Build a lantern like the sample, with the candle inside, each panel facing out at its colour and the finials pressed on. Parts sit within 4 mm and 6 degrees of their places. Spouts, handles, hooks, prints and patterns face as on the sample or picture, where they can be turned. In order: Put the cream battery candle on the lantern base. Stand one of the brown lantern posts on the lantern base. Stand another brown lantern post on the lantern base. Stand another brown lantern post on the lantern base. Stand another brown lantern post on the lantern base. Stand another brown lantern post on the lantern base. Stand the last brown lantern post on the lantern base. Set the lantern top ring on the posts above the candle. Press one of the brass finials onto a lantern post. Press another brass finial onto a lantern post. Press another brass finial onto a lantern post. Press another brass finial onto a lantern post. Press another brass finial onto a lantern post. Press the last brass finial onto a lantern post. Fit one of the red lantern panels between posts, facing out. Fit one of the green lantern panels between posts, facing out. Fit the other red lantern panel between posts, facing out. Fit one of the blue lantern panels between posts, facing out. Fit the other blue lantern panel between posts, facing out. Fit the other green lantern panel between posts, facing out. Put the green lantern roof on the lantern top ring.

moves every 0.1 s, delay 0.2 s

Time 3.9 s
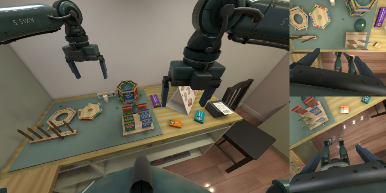C540 R529553303499600500600501502110e602510289 L439554346499600499600501502110e396510287 E499540

B514518433
L500500500 B512516439
B510514447
B508512454
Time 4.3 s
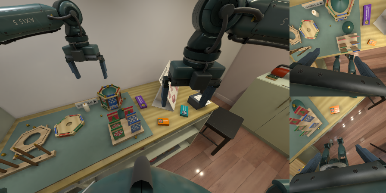C540 R529553303499600500600501502110e602510289 L439554346499600499600501502110e396510287 E499540

B507509464
B505507474
B503504485
hold
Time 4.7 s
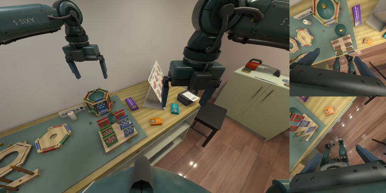C540 R529553303499600500600501502110e601510290 L439554346499600499600501502110e396510286 E499540

hold
hold
hold
hold
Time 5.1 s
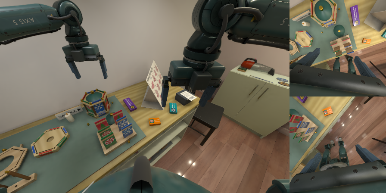C540 R529553303499600500600501502110e601510289 L439554346499600499600501502110e396510287 E499540

E511501
E537503
E571506
E604509
E626511
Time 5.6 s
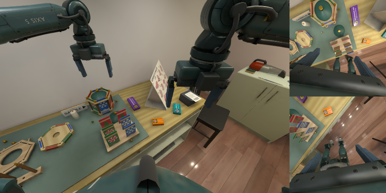C540 R534553301499600500600501494110e606510281 L449554351499600500600501494110e401510295 E503540

E632512
E622511
E596509
E559505
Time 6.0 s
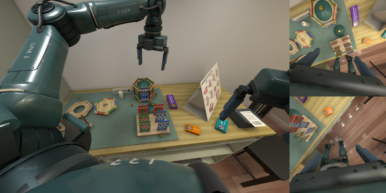C543 R565552275499600500584501446110e618509222 L515553360499600500584501446110e446509335 E533543

hold
hold
hold
hold
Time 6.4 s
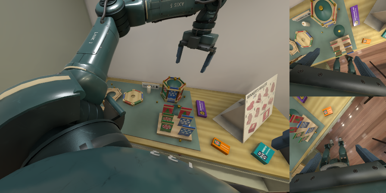C544 R575552256499600500567501426110e612508192 L549552351499600500567501426110e476509345 E548544

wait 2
L496497506500499500460
L491496515500497500460
L484509527501492499460
L478525536503486498460
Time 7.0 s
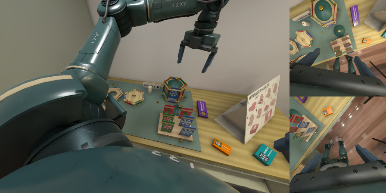C544 R575552255499600500566501425110e612508191 L549552352499600500567501426104e476509345 E548544

L476535540504481497500
L476538540504478497500
L477539539504476497500e479515505
L477539538505476498500
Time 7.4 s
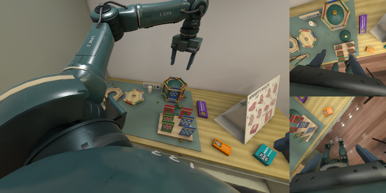C544 R575552255499600500566501425110e612508191 L541560365502600503580501440068e468514348 E548544

L476538539506476499500
L476539539505476499500
L476539539505476499500
L476539539506476499500
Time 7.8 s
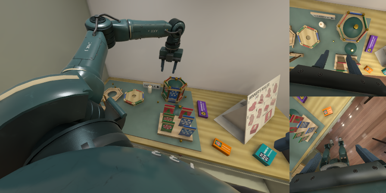C544 R575552255499600501566501425110e612508191 L531576382502599511596501471055e460520350 E548544

L475539538506476500500
L475539538505476500500
L476540537505477501500e510514502
L477541535505478501500e514516502
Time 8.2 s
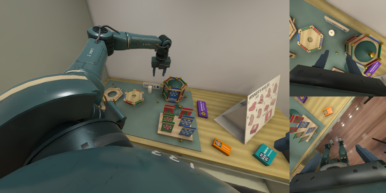C544 R575552255499600501566501425110e612508191 L521593398498598518600501506055e458527351 E548544

L480541530504484501500e517518502
L484541524503490501500e517523502
L491534514501495500500e515520501
L497524505
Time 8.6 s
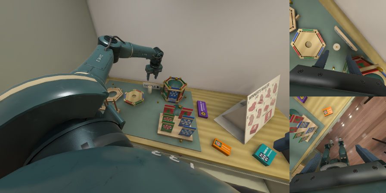C544 R575552255499600500566501425110e612508191 L511611413490597523593501537055e464535353 E548544

L500512501
hold
hold
hold
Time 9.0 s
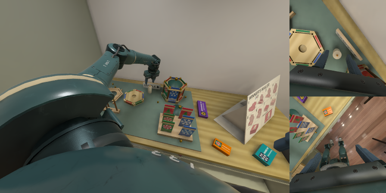C544 R575552255499600500566501425110e612508191 L508621417489597523591501541055e468541353 E548544

L501510498500500500493
L502520496
L502529496
L501531499
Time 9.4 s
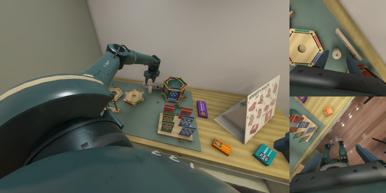C544 R575552255499600500566501425110e612508191 L509623417489597523591501541053e468542353 E548544

L500526500
L500516500
L500507500
hold
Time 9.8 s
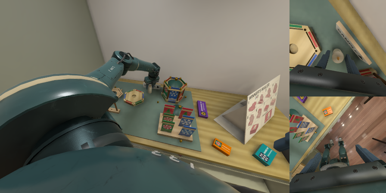C544 R575552255499600500566501425110e612508191 L509635416489597523591501541048e472549352 E548544

L500500500
L500500500501500500482
hold
L500500500500500500500
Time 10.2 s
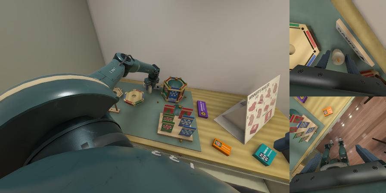C544 R575552255499600500566501425110e612508191 L509636416489597523591501541048e473550351 E548544

hold
hold
hold
L499487499
L494474497
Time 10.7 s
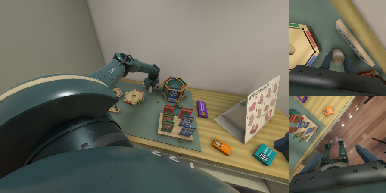C544 R575552255499600500566501425110e612508191 L509636416489596524591501541034e473550351 E548544

L478466490
L462468481
L449475474500500500500
L445485471500500501500
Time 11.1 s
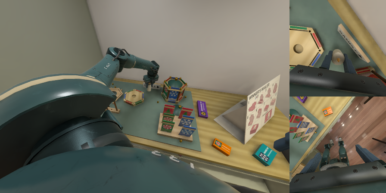C544 R575552255499600500566501425110e612508191 L505628414489596524591500541034e464543353 E548544

L445497471
L451506474500500501500
L468516483
L487519493
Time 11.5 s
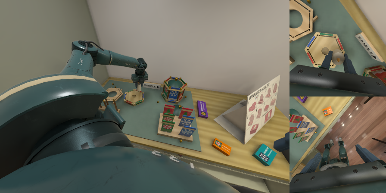C544 R575552255499600500566501425110e612509191 L484621402489596524591500540034e436537347 E548544

L497514499
hold
hold
hold
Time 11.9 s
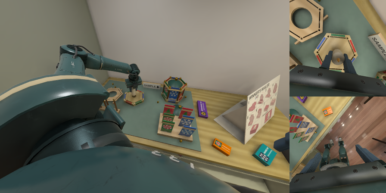C544 R575552255499600500566501425110e612508191 L476628397489596524591501540034e429540344 E548544

L500501499
L501502498
L501503497
L501503497
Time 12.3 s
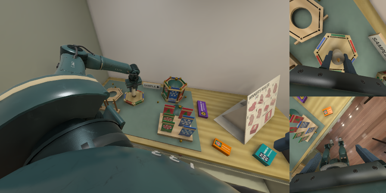C544 R575552255499600500566501425110e612508191 L476628397489596524591501540034e429540344 E548544

L501503497499500500500
L501504498
L501505499e502504499
L500506500e501505500
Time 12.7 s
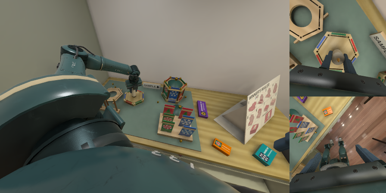C544 R575552255499600500566501425110e612508191 L476629395489597523591501541034e430540344 E548544

L500506500e501504500
L500505500
L500506500
L500506500
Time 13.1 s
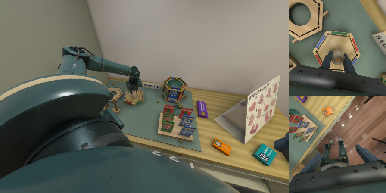C544 R575552255499600500566501425110e612508191 L476631396489597523591501541034e430541345 E548544

L500504500
L500500500
hold
hold
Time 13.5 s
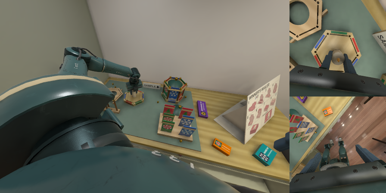C544 R575552255499600501566501425110e612508191 L476633396489597523591501541034e431542345 E548544

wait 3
L500500500500500500512
L500500499
hold
hold
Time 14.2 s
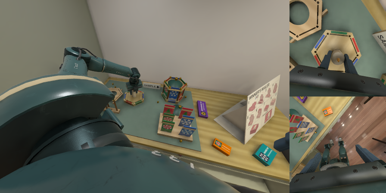C544 R575552255499600500566501425110e612508191 L476633396489597523591501541042e431542345 E548544

hold
L500493501
L500483500500500500486
L499468499
L498454499
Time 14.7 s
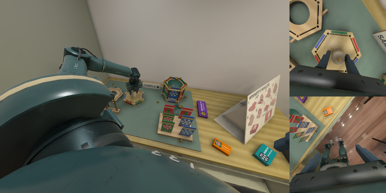C544 R575552255499600500566501425110e612508191 L476632395489597523591501541046e430542345 E548544

L490452489498496499500
L479461474495490497500
L470471462492486496500
L466478457491484495500
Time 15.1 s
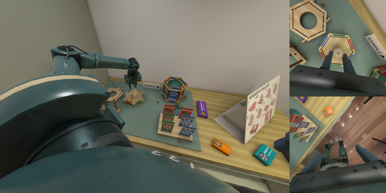C544 R575552255499600500566501425110e612508191 L473614392489597521590501544032e418540338 E548544

L464483454491483494500e462512461
L464487453491483494500e463515456
L465493454492485494500e468517454
L467500458494487495500e473514454
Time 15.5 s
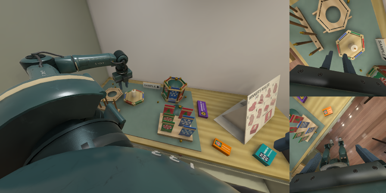C544 R575552255499600500566501425110e612508191 L460604374494600507578500563032e402545321 E548544

L476509470496492497500e482510465
L488516484
L497514495499499500500
L499507499
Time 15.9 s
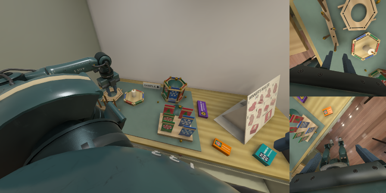C544 R575552255499600500566501425110e612508191 L448606359500600500567500574032e395549307 E548544

L499502500
hold
L500500500500500500493
L501506500
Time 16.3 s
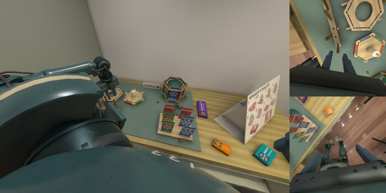C544 R575552255499600500566501425110e612508191 L448608358500600499567501574032e394549307 E548544

L503514499500500499500
L503526499
L501536500e503500506
L500539500e504503507
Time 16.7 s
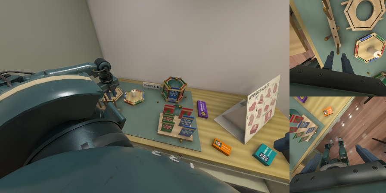C544 R575552255499600500566501425110e612508191 L448611358500600499567500574025e394549307 E548544

L500535501500501500500
L500527500
L500519500
L499510500
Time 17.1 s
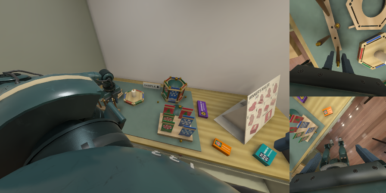C544 R575552255499600500566501425110e612508191 L449626358501600499567500574025e396549310 E548544

L500504500
hold
L500500500500500500475
hold
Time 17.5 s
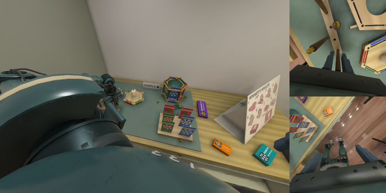C544 R575552255499600500566501425110e612508191 L449632358501600499567500574025e397548312 E548544

hold
hold
hold
hold
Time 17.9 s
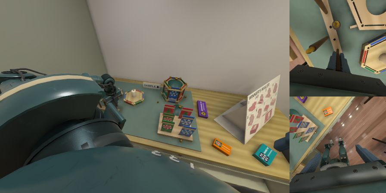C544 R575552255499600500566501425110e612508191 L449632358501600499567500574011e397548312 E548544

L500487500
L501474502e497504493
L505466515
L509464531
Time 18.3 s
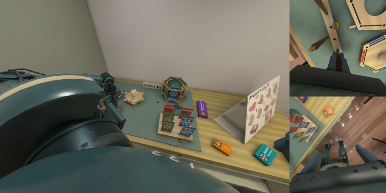C544 R575552255499600500566501425110e612508191 L449628358501600499567500574011e396548311 E548544

L513472546
L515482556
L517489560500500499500
L517494560
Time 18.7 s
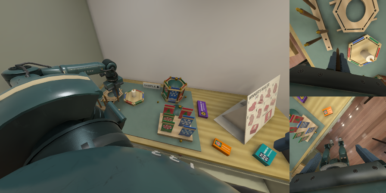C544 R575552255499600500566501425110e612508191 L453615373501600498568501574011e400547318 E548544

L516502557
L514510551
L508517533
L503520514
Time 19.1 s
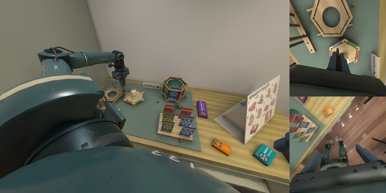C544 R575552255499600501566501425110e612508191 L459614398501600498567501574011e417540336 E548544

L499515503
hold
hold
hold
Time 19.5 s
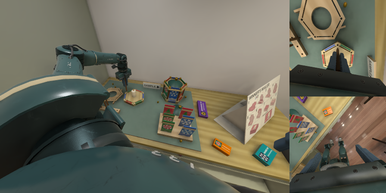C544 R575552255499600500566501425110e612508191 L461620404501600499567500574011e427540343 E548544

L497502501
L495505502
L495509502
L498511502
L499513500
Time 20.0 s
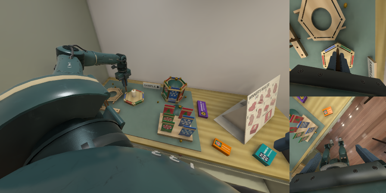C544 R575552255499600500566501425110e612508191 L459621404501600499567500574011e427540343 E548544

L500512500
L500508500
hold
hold
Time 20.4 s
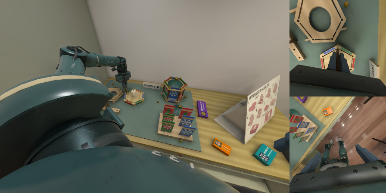C544 R575552255499600500566501425110e612508191 L459626405501600499567500574011e429541344 E548544

hold
L500507499
L500512499499500500500
L499515499
L499516499
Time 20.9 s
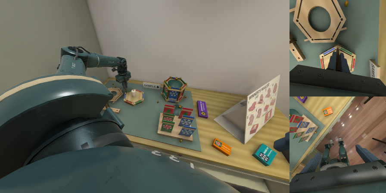C544 R575552255499600501566501425110e612508191 L459627405501600499567500574011e429541344 E548544

L499512498
hold
hold
hold
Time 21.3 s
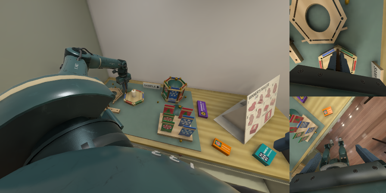C544 R575552255499600501566501425110e612509191 L459630405501600499567500574011e431542345 E548544

L499509498
L499511498
L498512498
hold
hold
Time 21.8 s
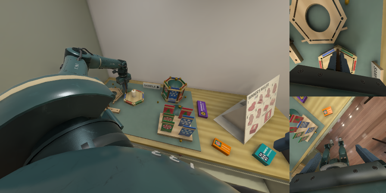C544 R575552256499600501566501425110e612509192 L459630406501600499567500574011e431542346 E548544

L499506499
L500502500499500500512
L500501500500500500500
hold
L500499499
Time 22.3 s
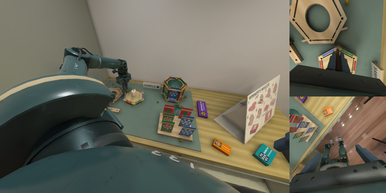C544 R575552255499600500566501425110e612508191 L459630405501600499567500574017e431542345 E548544

L500497499
L500487500
L500474501
L500457500
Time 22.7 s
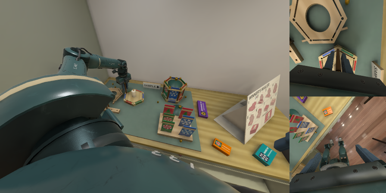C544 R575552255499600500566501425110e612508191 L459630405501600499567500574023e430542345 E548544

L498446498500500500509
L490447488
L480455476
L470472464
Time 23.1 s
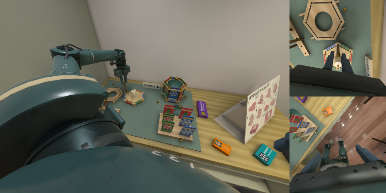C544 R575552255499600500566501425110e612508191 L457608403501600500567500574032e421539339 E548544

L463486455
L459495450499499501500e459520453
L460500451e465521451
L463508453e471518451
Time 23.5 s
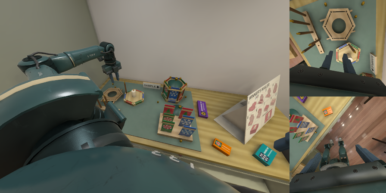C544 R575552255499600500566501425110e612508191 L446600388501600500567499574032e407543328 E548544

L466514457e477512454
L478519471e486507468
L490520487e495505486
L497514497
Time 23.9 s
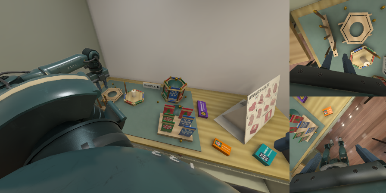C544 R575552255499600500566501425110e612508191 L431604370501600499567500574032e395550307 E548544

L499505500500500501500
hold
hold
L503509499500500499493
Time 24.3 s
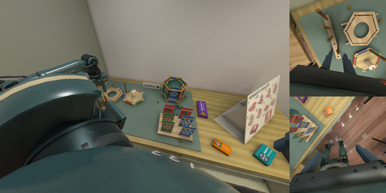C544 R575552255499600500566501425110e612508191 L430609368500600499567500574032e393552303 E548544

L506519499
L504531499
L501538500e503505505
L499539500
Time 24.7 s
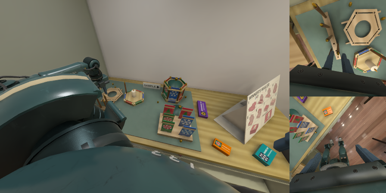C544 R575552255499600500566501425110e612508191 L432614367501600499567500574025e393552303 E548544

L500533501
L500524500
L500514500
L500507500
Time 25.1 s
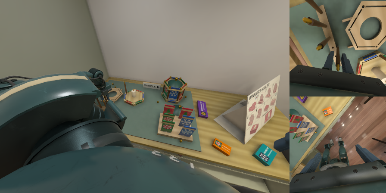C544 R575552255499600500566501425110e612508191 L432629367501600499567500574025e394552306 E548544

L500502500
hold
L500499500500500500475
hold
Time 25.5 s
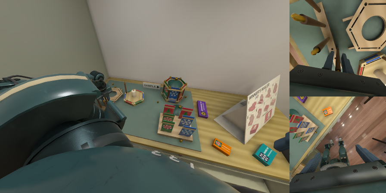C544 R575552255499600500566501425110e612508191 L432632367501600499567500574025e395552307 E548544

L500500500
hold
hold
hold
